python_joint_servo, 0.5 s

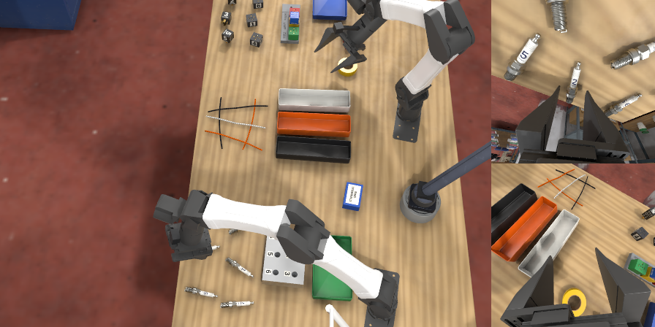R joints -43 -14 135 48 48 86, 326 -346 119, 56 40 -73, 75 -62 24, 75. L joints 5 48 58 63 99 33, 535 260 24, 20 13 -97, -49 87 2, 45. Camera 255 815 1553, 13 -47 -87, -97 -24 -2
right.servo_j([-0.747, -0.248, 2.358, 0.835, 0.832, 1.501])
right.gripper.move(0.075)
left.servo_j([0.086, 0.833, 1.020, 1.103, 1.720, 0.582])
left.gripper.move(0.045)

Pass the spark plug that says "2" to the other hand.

left.servo_j([0.084, 0.828, 1.067, 1.066, 1.718, 0.581])
left.gripper.move(0.032)
